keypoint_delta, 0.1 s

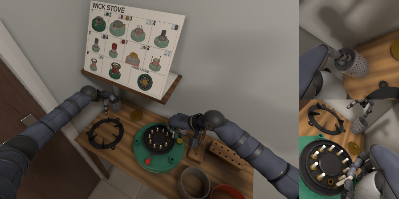R 109 583 344, -7 100 5, -80 -9 59, 0, tips 18 36 106, 19 55 108, 7 44 69, -10 41 61, -22 40 56. L -237 639 565, 0 100 0, -22 0 -98, 94, tips 15 8 124, 24 -102 126, 6 -102 126, -10 -40 66, -22 -39 60. Base. Camera 771, 0 72 69, 100 0 0

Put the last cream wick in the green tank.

R487511508498500499497500497t500502499i500498498m500500501r500500501l500500500 L500500500501500504499500495t500500500i500500500m500499500r499500500l500500500 B500500500
